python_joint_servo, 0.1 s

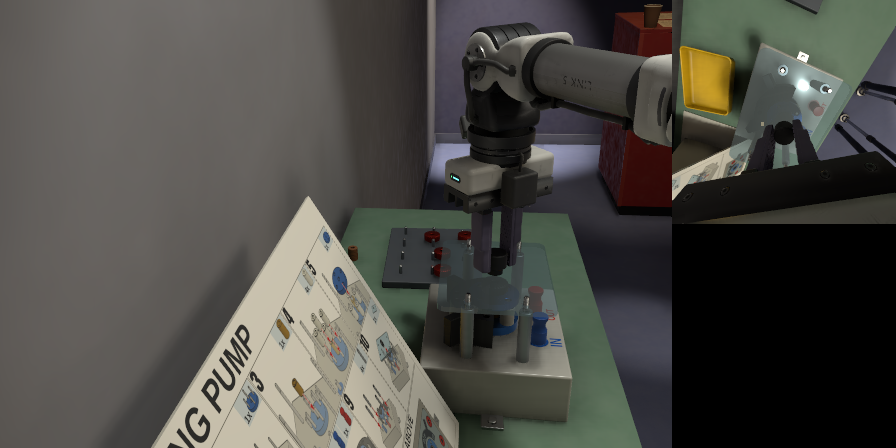R joints -69 108 78 126 68 89 -4, 609 14 1000, 0 0 -100, -82 -57 0, 25. Torso joints 621. Base. Camera 645 715 1348, 19 -90 -40, -98 -18 -5
arm.servo_j([-1.203, 1.883, 1.363, 2.200, 1.195, 1.550, -0.066])
arm.gripper.move(0.025)
torso.move(0.621)
base.move(0.000, 0.000, 0.000)

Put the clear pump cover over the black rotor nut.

arm.servo_j([-1.200, 1.879, 1.372, 2.203, 1.203, 1.545, -0.068])
arm.gripper.move(0.000)
